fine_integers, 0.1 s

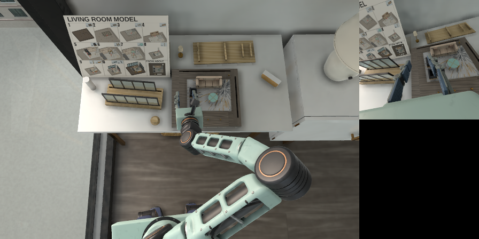R 550 -130 149, 80 -3 -60, -4 -100 0, 54. Base. Camera 172 -62 1172, 27 -3 -96, -12 -99 0
54999,-12965,14856,27893,-527,14048,5410,0,0,0

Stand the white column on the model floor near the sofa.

56122,-7659,15456,27933,-156,14221,5408,4,-8,0
